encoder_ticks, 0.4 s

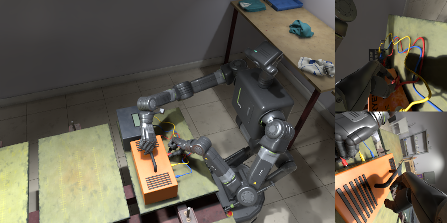R joints 76 0 -43 55 73 -75 -79, 620 81 170, 50 17 -85, -32 95 0, 16, tips 15 24 124, 15 69 125, 6 43 74, -10 40 66, -21 39 59. L joints 34 27 -37 120 40 -69 -48, 479 56 57, 68 3 -74, -5 100 0, 0, tips 17 -36 124, 16 -56 125, 7 -45 63, -10 -43 56, -22 -42 51. Torso joints 302. Base. Camera 712 876 1286, -17 -66 -73, -97 25 1
2918,2048,1557,2673,2877,1192,1148,16,15,24,124,15,69,125,6,43,74,-10,40,66,-21,39,59,2435,2354,1627,3408,2500,1260,1501,0,17,-36,124,16,-56,125,7,-45,63,-10,-43,56,-22,-42,51,302,0,0,2048

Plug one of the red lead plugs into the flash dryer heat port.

2908,2055,1555,2699,2873,1189,1163,17,15,24,124,15,69,125,7,43,73,-10,40,66,-21,39,59,2445,2353,1630,3387,2509,1268,1489,0,23,-78,99,25,-16,98,7,-45,63,-10,-42,56,-21,-42,51,302,0,0,2048
